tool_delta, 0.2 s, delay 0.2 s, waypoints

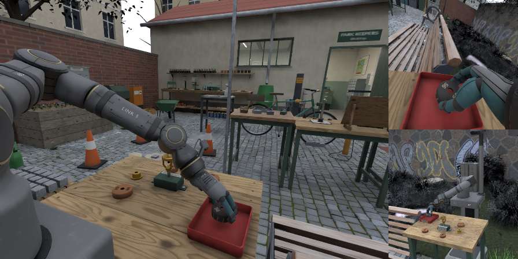R 78 308 407, 31 92 23, 58 1 -82, 49, tips 13 7 104, 18 69 105, 3 69 105. Base. Camera 361, 0 25 97, 100 -2 0

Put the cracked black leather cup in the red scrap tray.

R488500528500500500484t500516498i499490499m500493499 B500500500
